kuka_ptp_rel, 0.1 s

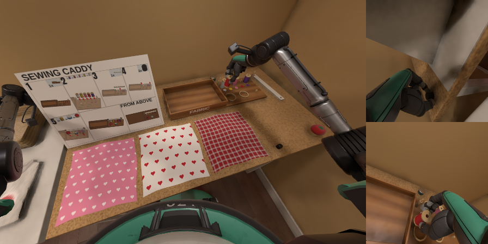R joints 51 44 -34 96 43 -74 32, 609 -243 944, 3 9 -99, 100 -1 3, 21, tips 16 29 125, 24 65 125, 6 64 125, -10 43 56, -22 42 51. L joints 48 42 -1 36 79 -78 -134, 591 511 815, 56 8 -82, -14 99 1, 6, tips 15 -32 124, 16 -61 125, 6 -44 70, -10 -40 61, -21 -39 55. Torso joints 255. Base. Camera 125 -3 1297, 57 -2 -82, -4 -100 0

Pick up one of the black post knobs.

R: GRIP(6.2)
L: GRIP(0.0)
L: SET_middle({middle_x 0.1, middle_y -0.2, middle_z -2.6})
L: SET_ring({ring_x 0.1, ring_y -0.8, ring_z -1.5})
L: SET_little({little_x -0.6, little_y -1.1, little_z -1.5})
